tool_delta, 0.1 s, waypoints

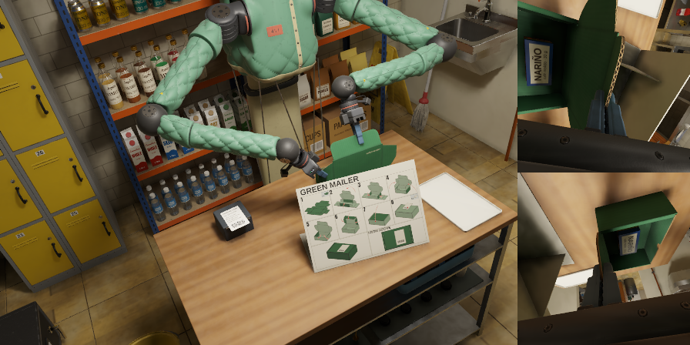R 81 1085 1313, 58 78 22, -35 0 94, 2. L 231 1009 1390, 19 83 -52, 29 -55 -78, 2. Base. Camera 2058, -9 62 78, 99 15 0

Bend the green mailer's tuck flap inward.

R501500500499499502498 L499485505457501500498 B500500500
